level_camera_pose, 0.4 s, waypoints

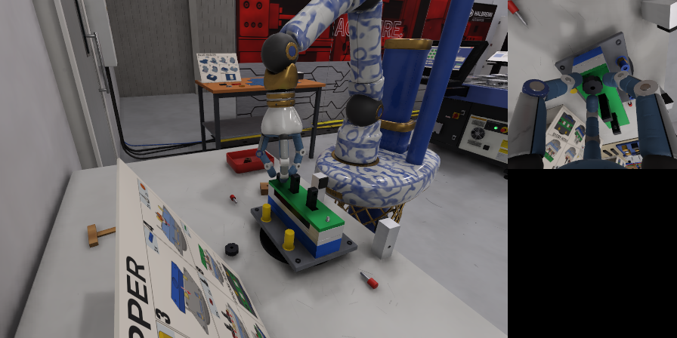R 69 271 543, 7 99 -14, 86 -13 -49, 31, tips 0 -24 146, 20 12 146, -20 12 147. Base. Camera 394, 1 44 90, 100 -2 0
R517568386507599486586487451031t500500500i500500500m500500500 B500500500

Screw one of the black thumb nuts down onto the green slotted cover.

R517568386507599485600493499010t500505500i495497500m506497500
